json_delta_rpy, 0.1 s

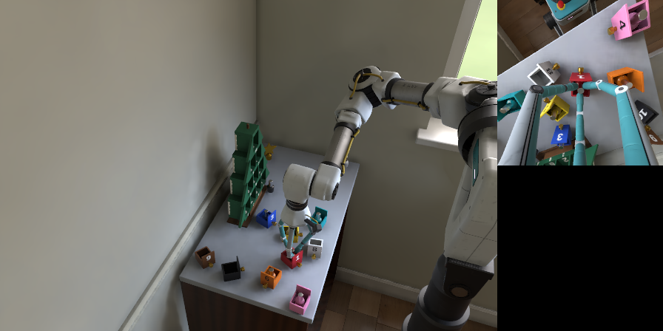R 424 -104 831, 1 0 -100, 84 54 0, 13, tips 0 -11 199, 11 7 199, -13 7 199. Base. Camera 210 759 1912, 29 -71 -64, -93 -37 -1

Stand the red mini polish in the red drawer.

{"arm": {"position": {"x": -0.3, "y": 0.1, "z": -0.1}, "grip": 0.10, "thumb": {"thumb_x": 0.0, "thumb_y": -2.4, "thumb_z": 0.0}, "index": {"index_x": 1.0, "index_y": 0.6, "index_z": 0.0}}}
